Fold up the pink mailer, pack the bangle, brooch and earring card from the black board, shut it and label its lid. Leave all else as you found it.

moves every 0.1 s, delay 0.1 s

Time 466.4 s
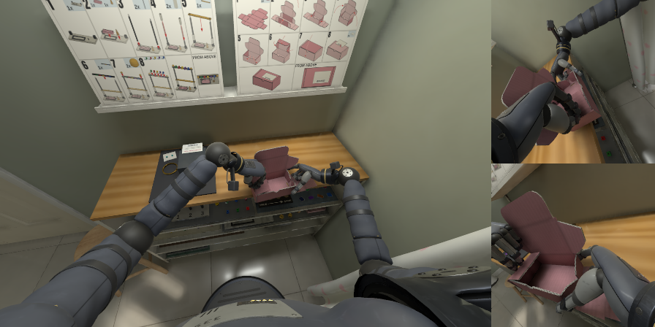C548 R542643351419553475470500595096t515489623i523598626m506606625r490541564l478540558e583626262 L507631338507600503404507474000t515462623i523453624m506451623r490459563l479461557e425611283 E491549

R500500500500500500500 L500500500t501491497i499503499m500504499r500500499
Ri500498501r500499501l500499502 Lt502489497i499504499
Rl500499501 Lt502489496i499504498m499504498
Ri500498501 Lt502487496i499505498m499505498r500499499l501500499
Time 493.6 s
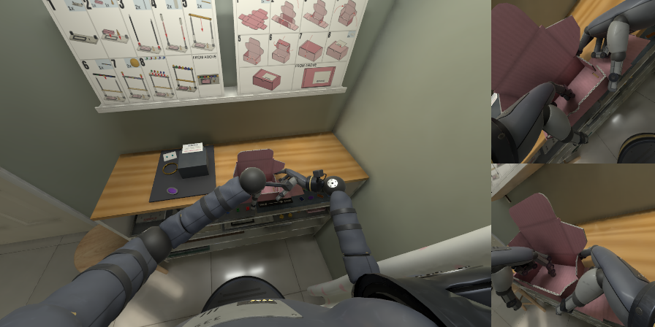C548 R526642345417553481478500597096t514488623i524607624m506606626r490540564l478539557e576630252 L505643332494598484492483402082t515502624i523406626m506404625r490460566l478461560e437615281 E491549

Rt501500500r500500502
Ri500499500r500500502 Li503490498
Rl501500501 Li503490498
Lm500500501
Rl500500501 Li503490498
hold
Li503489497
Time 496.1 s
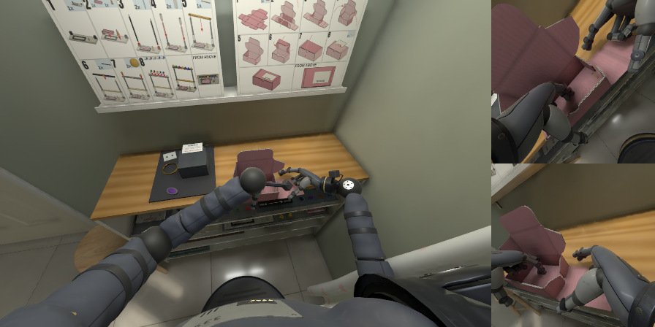C548 R539640345416553488485500599096t516488623i524606624m506606625r490540566l478540559e581629249 L505643332494598484492483402084t515502624i525401625m506405625r490460566l478461560e437615281 E491549

R500501502 Li498507501
hold
Li498508501m501496500
Li498508501
Li498509501
Lm500496501
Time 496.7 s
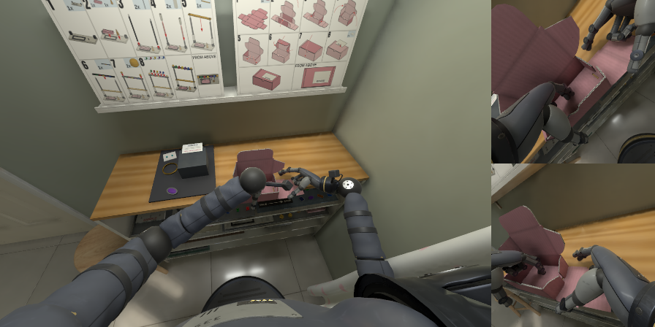C548 R539640345416553488485500599096t516488623i524606624m506606625r490540566l478540559e581629249 L506643332494598484492483402084t515502624i523403625m507403625r490460566l478461560e437615281 E491549

Li498510502
Lm499497501
hold
Lm499498501
hold
Lm499498501
Li500508501
hold
hold
Li500508501
Lm498498501
hold
hold
Li501508501m498499501
hold
Li501507501
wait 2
Li501505500
hold
Li501504500
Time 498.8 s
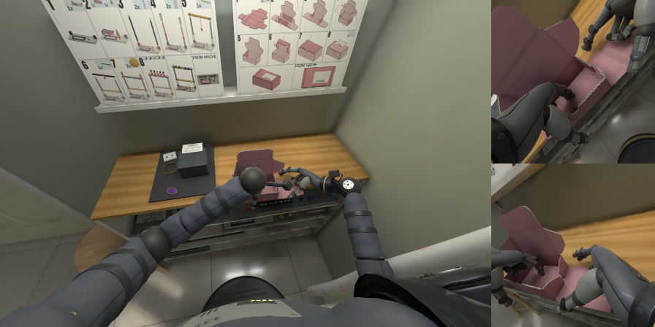C548 R539640345416553487485500599096t516488623i524606624m506606625r490540566l478540559e581629249 L506643332494598484492483402081t515502624i524408626m507403625r490460566l478461560e437615281 E491549

hold
Li500500501m498500501
Li500499501
hold
Li500498500
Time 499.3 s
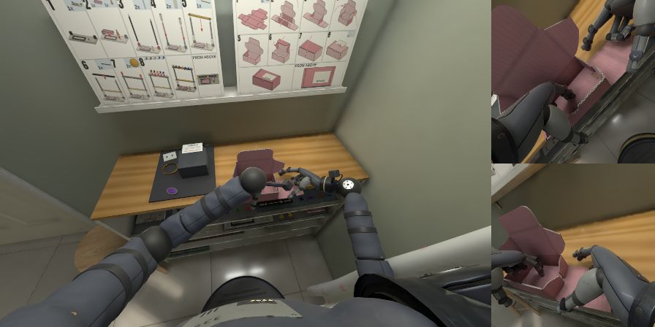C548 R539640345416553488485500599096t516488623i524606624m506606625r490540566l478540559e581629249 L506643332494598484492483402082t515502624i524408626m506403625r490460566l478461560e437615281 E491549

Li500497499m498501500
Lm499502500
Li500496499
Li500495500
hold
Li500494499m500503501
Li500494499
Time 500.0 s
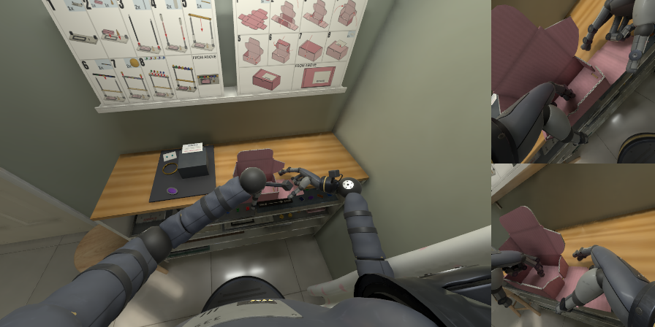C548 R539640345416553488485500599096t516488623i524606624m506606625r490540566l478540559e581629250 L506643332494598483492483402082t515502624i524407626m505404625r490460566l478461560e437615281 E491549

Li500494499m501500500
Li500493499
Li499493499m502500500
Li499492499
hold
Li499492498
hold
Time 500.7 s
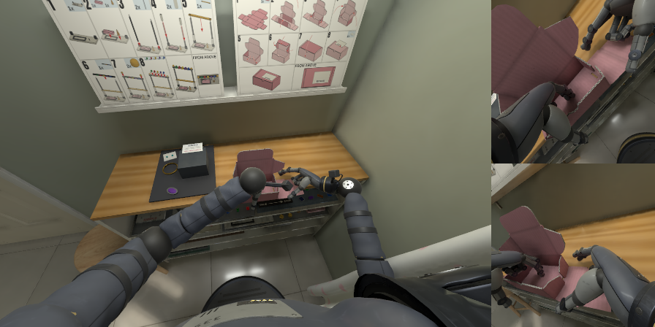C548 R539640345416553488485500599096t516488623i524606624m506606625r490540566l478540559e581629250 L506643332495598483492483402082t515502624i524406626m507404625r490460566l478461560e437615281 E491549

Li500491498m499500500
hold
Lm499499500
hold
Li500491498
Li500490498
hold
Lm500499501
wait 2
Li500490498
hold
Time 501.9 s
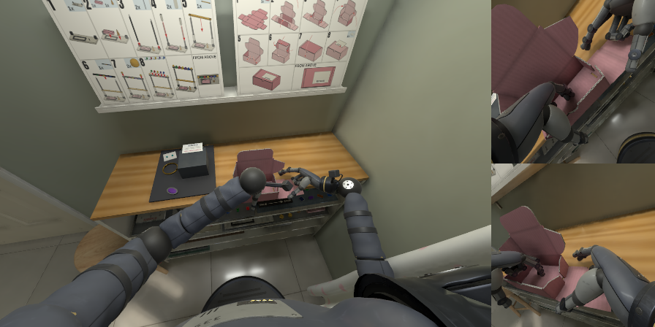C548 R539640345416553488485500599096t516488623i524606624m506606625r490540566l478540559e581629250 L506643332494598483492483402084t515502624i524402625m507405625r490460566l478461560e437615281 E491549

hold
Li500494499
hold
Li500497500m499498501
Li500498500
Li500499500m499497501
Li500500499m499497500
Li500501500
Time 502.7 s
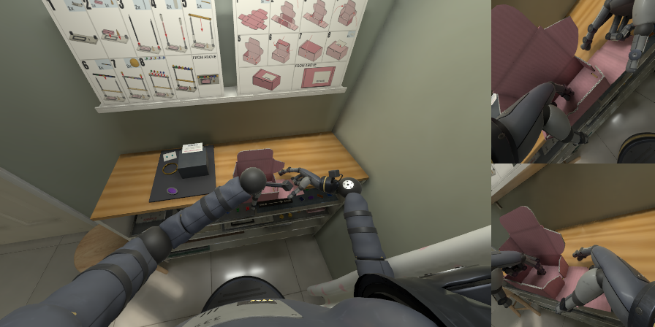C548 R539640345416553488485500599096t516488623i524606624m506606625r490540566l478540559e581629250 L506643332494598483492483402085t515502624i523399625m507405625r490460566l478461560e437615281 E491549

Li500502500m499496500
Li500503501
Li500504501
hold
Li500505501m499495501
Li500506501
Li500507501
Lm499494500
R501500501t499509501i500492501m500495500 Li500508501
R510495499504498497500t499517501i500483501m500487500
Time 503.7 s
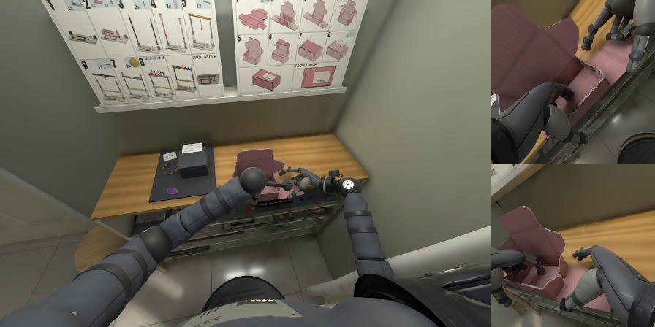C548 R539640345416553488485500599096t516488623i524605624m506606625r490540566l478540559e581629249 L506643332494598484492483402084t515502624i524401625m506406625r490460566l478461560e437615281 E491549

R519489496507497493500t500516501m500487500 Li500509501m499493500
R521484495509496491500t500513500i500487500m500488500 Li500510501
R517481494510495491500t500514500i500487500m500488500 Li500510502m500492500
R508477494511495490500t500515500i500487500m500488500 Li500510502
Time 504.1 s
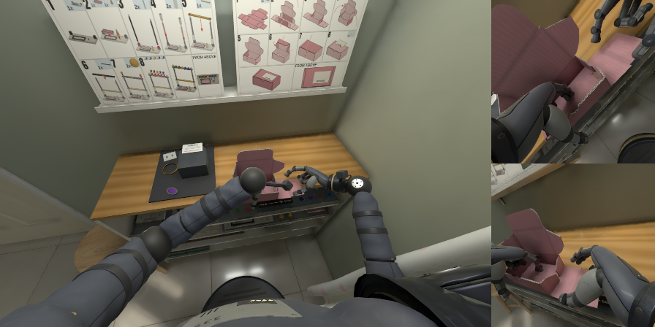C548 R547634343424564491479489597064t515508624i524585625m506589625r490540566l478540559e587626248 L505643332494598484492483402083t515502624i524402624m506406625r490460566l478461560e437615281 E491549

R497475493512495491500t500512500i500488500m500488500 Li500510502
R481479494509496494500t500503500i500495500m500488500e497501499 Li500510502
R469485497504498497500t500502500i500497500m500495500e490504504 Li499511502
R474493510501499499500t500502500m500495500e491503514
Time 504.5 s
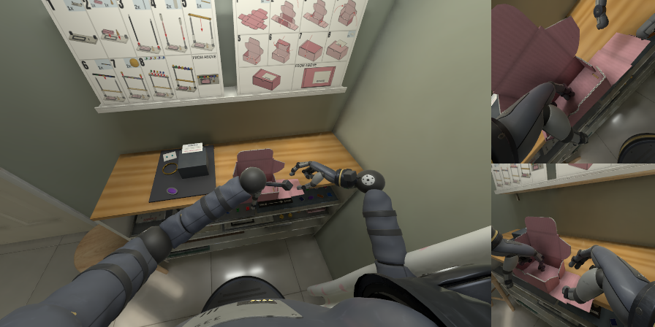C548 R541625340431572495472479594041t515518624i524574625m506575625r490540566l478540559e588626247 L505643332494598484492483402084t515502624i524403625m506403625r490460566l478461560e437615281 E491549

R486500523t501507499i500496500m500498499r500500499l501500500e494501523
R496503530t500501500i500499500m500498500r500500501e496499528
R504504528500499500500t500508499i500496500m500496500r500500499e498497525 Li499511501m500495501
R519506507502496500500t500498500i500501500m500501501r500500501 Li499511501m500496501
